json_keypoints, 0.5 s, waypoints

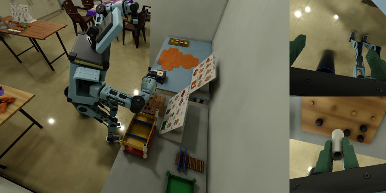R 498 -107 156, 1 1 -100, 5 -100 -1, 18. L 412 434 482, 0 0 -100, 0 -100 0, 110. Base. Camera 334 -939 1070, 8 65 -75, 99 -12 0
{"right": {"points": [497.6, -107.9, 276.3, 497.5, -88.5, 156.4, 499.2, -126.0, 156.2]}, "left": {"points": [412.3, 434.2, 602.2, 412.4, 368.9, 482.4, 412.3, 498.9, 482.1]}, "base": [0.0, 0.0, 0.000]}

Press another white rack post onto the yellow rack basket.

{"right": {"points": [373.6, -220.9, 369.9, 374.6, -210.0, 250.0, 372.2, -229.8, 249.9]}, "left": {"points": [412.1, 434.1, 602.5, 412.2, 369.0, 482.5, 412.2, 499.0, 482.4]}}
